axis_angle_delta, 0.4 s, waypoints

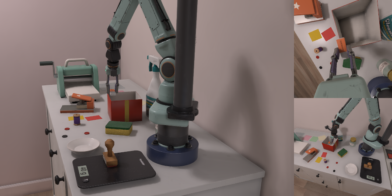R 288 -224 144, 14 -27 -95, -89 -45 -1, 21. Camera -141 933 469, 23 -93 -28, -97 -24 1

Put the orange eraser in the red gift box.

position: -0.1 -8.3 -1.7; rotation: -0.20 0.10 -0.97 1.6; gripper: 1.2
